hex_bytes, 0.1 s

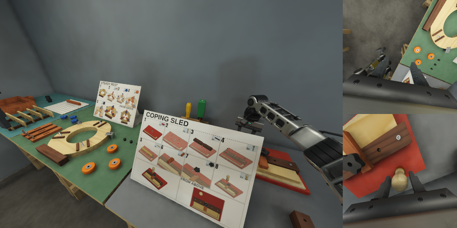R 390 409 479, 1 100 0, -78 1 62, 48. L -427 159 205, 0 100 0, 22 0 98, 58. Base. Head -17 29. Camera 483, 0 48 88, 100 0 0

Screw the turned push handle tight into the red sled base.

800800800803804A6BED1800800800800800800795800800800800800
